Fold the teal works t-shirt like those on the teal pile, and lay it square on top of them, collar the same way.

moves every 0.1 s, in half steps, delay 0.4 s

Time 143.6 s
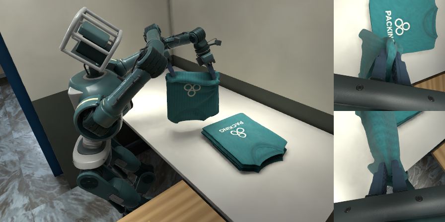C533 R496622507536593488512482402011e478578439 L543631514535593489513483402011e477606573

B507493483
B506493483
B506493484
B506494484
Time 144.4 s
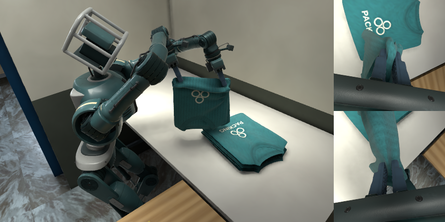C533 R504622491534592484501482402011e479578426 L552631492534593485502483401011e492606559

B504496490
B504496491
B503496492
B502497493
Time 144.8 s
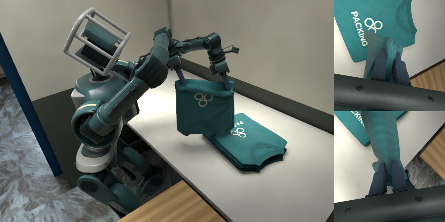C533 R506622484534593482497482402011e479578420 L554631484533593484498483401011e498606553

L500500500 B502498495
B502499496
hold
hold
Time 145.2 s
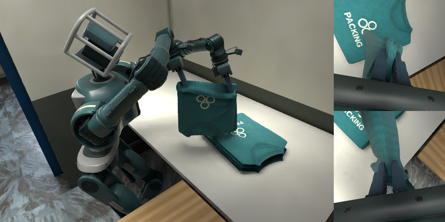C533 R508622480533593482495482402011e478578417 L556631478532593483495483402011e501606549

hold
hold
hold
hold
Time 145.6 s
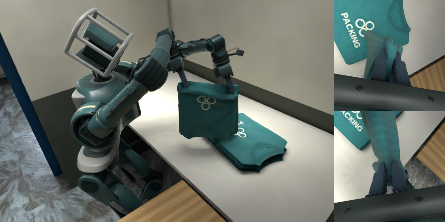C533 R509622478533593481494482402010e478578415 L557631476532593482494483402011e503606547

hold
hold
hold
hold
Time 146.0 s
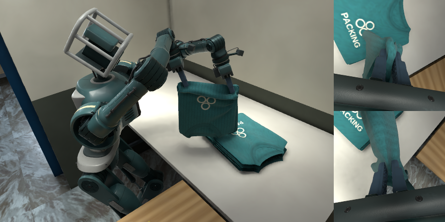C533 R509622479533593481494482402010e478578415 L556631476532593482494483402011e503606547

hold
hold
hold
hold
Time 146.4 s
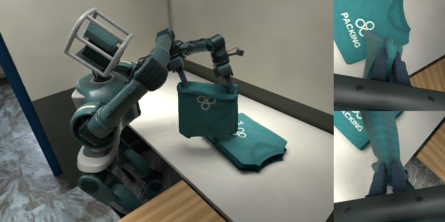C533 R509622479533593481494482402010e478578415 L556631476532593482494483402011e503606547

hold
hold
hold
hold
E504501
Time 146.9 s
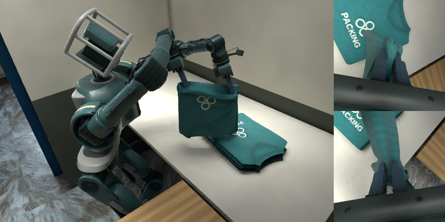C533 R508622479533592481494482402010e478578415 L556631476532593482494483402011e503606547

E521502
E548505
E571507
E574507
E555506
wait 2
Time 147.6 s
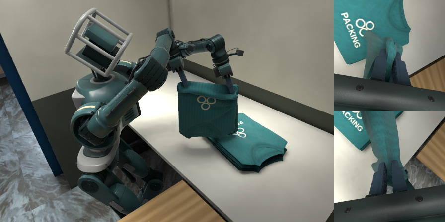C533 R508622479533593481494482402010e478578415 L556631476532593482494483402011e503606547

hold
hold
hold
hold
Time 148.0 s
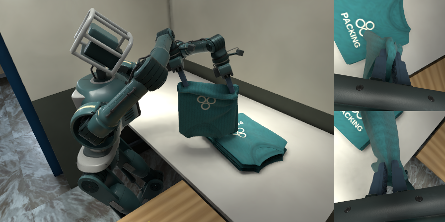C533 R508622479533593481494482402010e478578415 L556631476532593482494483402011e503606547

hold
B500500498
B500500493
B500500489
B500500488
B500500491
hold
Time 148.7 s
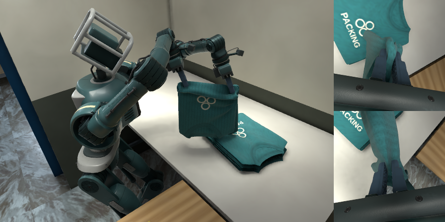C533 R508622478533592481493482402010e478578415 L556631476532593482494483402011e503606547

hold
hold
B500500509
B500500519
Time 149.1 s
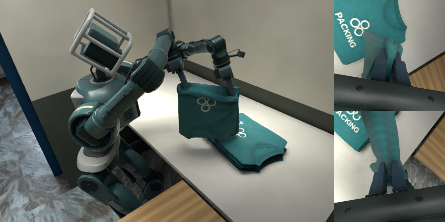C533 R508621475532592480490482402010e476578413 L556631471532593481491483402011e505606544

hold
hold
hold
hold
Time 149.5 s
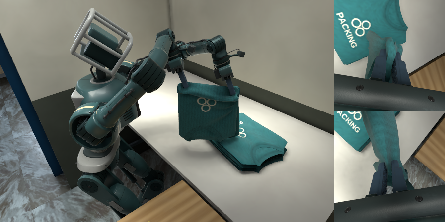C533 R509622477533593481492482402010e477578414 L556631474532593482493484402011e504606544

hold
hold
hold
hold
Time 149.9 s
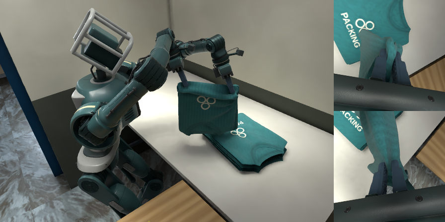C533 R509622478533593481494482402010e478578415 L556631476532593482494483402011e503606547

hold
hold
hold
hold
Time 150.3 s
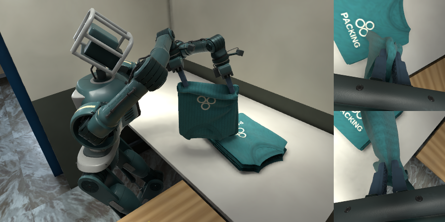C533 R508622478533593481494482402010e478578415 L556631476532593482494483402011e503606547

hold
hold
hold
hold
